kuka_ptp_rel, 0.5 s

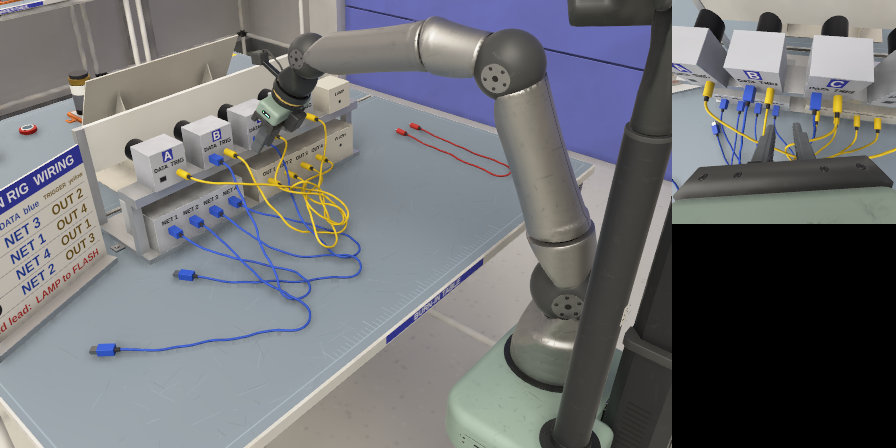R joints -28 15 -21 90 12 45 -9, 635 122 196, 51 13 -85, 22 -98 -1, 25. Torso joints 408. Base. Camera -270 861 752, 58 -60 -54, -73 -68 -2

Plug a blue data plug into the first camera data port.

PTP_REL {A1 -8.44, A2 0.79, A3 3.74, A4 3.17, A5 -4.49, A6 -7.45, A7 6.76}
